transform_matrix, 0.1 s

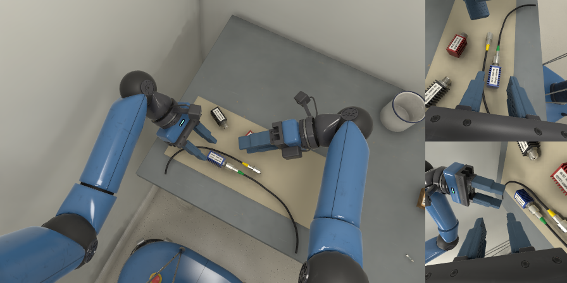R 514 41 129, -46 76 -46, 28 -37 -89, 36. L 477 132 72, -1 -70 -72, -100 2 0, 38. Base. Camera 268 3 871, 27 14 -95, 48 -88 0
right matrix: 0.844 0.280 -0.458 0.514 0.535 -0.367 0.761 0.041 0.045 -0.887 -0.459 0.129; gripper: 0.036
left matrix: -0.015 -1.000 -0.013 0.477 -0.716 0.020 -0.698 0.132 0.698 -0.002 -0.716 0.072; gripper: 0.038
base: 0.000 0.000 0.000

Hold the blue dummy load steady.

right matrix: 0.844 0.199 -0.497 0.513 0.535 -0.366 0.762 0.047 -0.031 -0.909 -0.415 0.130
left matrix: -0.013 -1.000 -0.015 0.474 -0.708 0.020 -0.706 0.133 0.706 0.002 -0.708 0.070; gripper: 0.039
